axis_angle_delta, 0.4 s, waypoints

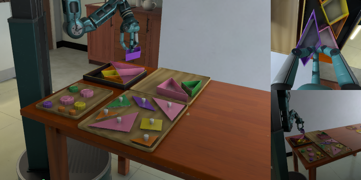R 356 44 137, 3 -3 -100, -69 72 -5, 0, tips 0 -9 152, 7 4 150, -6 4 151. Base. Camera 285 -1364 530, 7 91 -40, 100 -6 4

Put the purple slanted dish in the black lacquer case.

position: -12.5 2.9 -4.2; rotation: -0.05 -0.04 1.00 11.8; gripper: 0.9; thumb: -0.1 2.6 -1.7; index: -0.8 -1.7 -0.9; middle: 1.4 -1.9 -1.3
base: 0.0 0.0 0.0
